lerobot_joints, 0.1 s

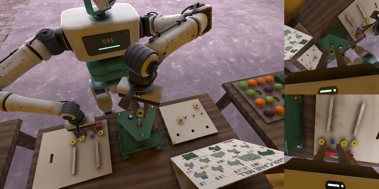R joints 79 56 -104 122 -108 74 -105, 357 -225 39, 0 0 -100, -10 -100 0, 42. L joints 116 14 -100 80 116 -92 27, 472 35 317, -1 0 -100, -60 -80 0, 28. Torso joints 386. Base. Camera 688 -46 760, -54 22 -81, 35 94 2
{"right_j1.pos": 79.4, "right_j2.pos": 55.8, "right_j3.pos": -104.3, "right_j4.pos": 121.7, "right_j5.pos": -107.9, "right_j6.pos": 73.7, "right_j7.pos": -105.1, "right_grip.pos": 33, "left_j1.pos": 116.5, "left_j2.pos": 13.8, "left_j3.pos": -100.4, "left_j4.pos": 79.7, "left_j5.pos": 116.0, "left_j6.pos": -91.6, "left_j7.pos": 27.3, "left_grip.pos": 22, "t1.pos": 386.4, "forward.pos": 0.0, "left.pos": 0.0, "turn_left.pos": 0.0}

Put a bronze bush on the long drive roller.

{"right_j1.pos": 79.4, "right_j2.pos": 55.9, "right_j3.pos": -104.3, "right_j4.pos": 121.8, "right_j5.pos": -107.9, "right_j6.pos": 73.6, "right_j7.pos": -105.2, "right_grip.pos": 33, "left_j1.pos": 116.0, "left_j2.pos": 13.2, "left_j3.pos": -100.7, "left_j4.pos": 80.1, "left_j5.pos": 115.5, "left_j6.pos": -90.3, "left_j7.pos": 28.5, "left_grip.pos": 0, "t1.pos": 386.6, "forward.pos": 0.1, "left.pos": 0.0, "turn_left.pos": 0.0}
